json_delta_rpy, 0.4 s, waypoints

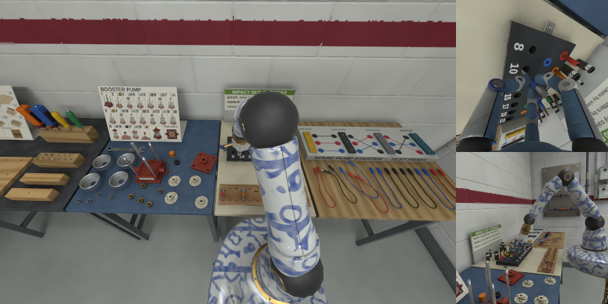R 571 103 84, 44 -5 -89, 87 -20 44, 10, tips 0 -11 146, 12 7 146, -12 7 146. Base. Camera 16 153 727, 63 2 -78, 3 -100 0

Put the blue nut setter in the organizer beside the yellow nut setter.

{"arm": {"position": {"x": 51.1, "y": 17.4, "z": -5.6}, "rotation": {"roll": -5.1, "pitch": -15.0, "yaw": -2.3}, "grip": 0.00, "thumb": {"thumb_x": 0.0, "thumb_y": 1.4, "thumb_z": -1.0}, "index": {"index_x": -4.6, "index_y": -0.5, "index_z": -2.0}, "middle": {"middle_x": 4.9, "middle_y": -1.3, "middle_z": -2.0}}, "base": {"forward": -0.2, "left": -0.1, "turn_left": 0.0}}
